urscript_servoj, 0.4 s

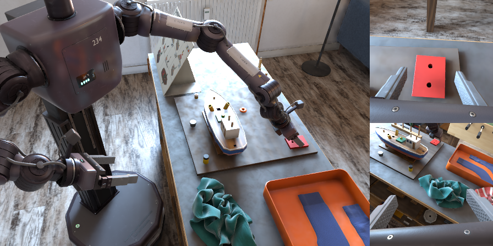R joints -14 64 27 133 -65 19 -136, 407 -178 321, 34 79 -52, 94 -21 28, 110. L joints 72 40 -101 50 -40 -29 -39, 686 473 57, 46 46 -76, 71 -71 0, 76. Torso joints 764. Base. Camera 827 -464 945, -43 58 -69, 81 59 -1
servoj([-0.2480, 1.1105, 0.4781, 2.3180, -1.1267, 0.3400, -2.3776]) # right
rq_move(0) # right
servoj([1.2653, 0.7041, -1.7583, 0.8698, -0.7031, -0.5143, -0.6823]) # left
rq_move(79) # left
set_torso([0.764])
set_base([0.000, 0.000, 0.0000])

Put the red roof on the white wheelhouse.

servoj([-0.2468, 1.1116, 0.4762, 2.3170, -1.1255, 0.3403, -2.3775]) # right
servoj([1.2580, 0.6961, -1.7594, 0.8508, -0.6943, -0.5053, -0.6890]) # left
set_base([0.000, 0.000, 0.0003])
